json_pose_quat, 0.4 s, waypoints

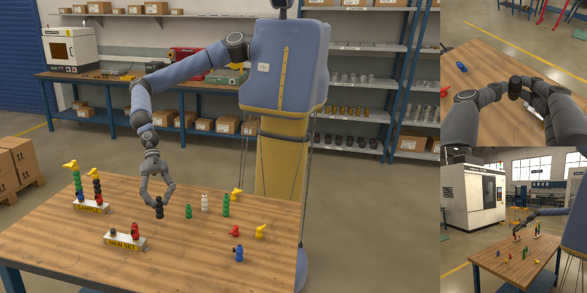R 900 -174 202, 54 53 -66, 70 -71 0, 18, tips 0 -20 175, 15 19 177, -15 21 177. Camera 1694 484 867, -82 -42 -40, -46 89 1
{"arm": {"position": [0.900, -0.174, 0.202], "rotation": [0.156, -0.841, -0.348, -0.383], "gripper": 0.018, "thumb": [0.000, -0.020, 0.175], "index": [0.015, 0.019, 0.177], "middle": [-0.015, 0.021, 0.177]}}

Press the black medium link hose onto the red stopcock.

{"arm": {"position": [0.952, -0.224, 0.205], "rotation": [0.154, -0.840, -0.347, -0.388], "gripper": 0.003, "thumb": [0.000, 0.007, 0.163], "index": [0.015, -0.001, 0.169], "middle": [-0.015, -0.003, 0.167]}}
